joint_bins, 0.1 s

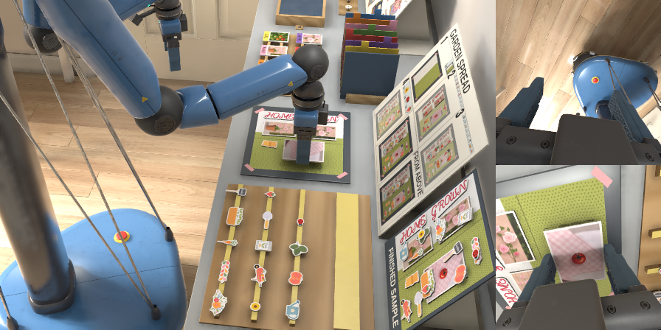R joints -7 17 86 0 -103 28, 535 -157 38, 0 0 -100, -35 -94 0, 69. L joints 19 -19 125 0 -107 -19, 301 290 38, 0 0 -100, 0 -100 0, 94. Torso joints 651. Base. Camera 168 -1175 953, 17 72 -67, 97 -23 0

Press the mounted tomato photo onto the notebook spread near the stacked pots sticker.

127 128 128 128 128 129 165 128 128 128 128 128 128 255 128 128 128 128
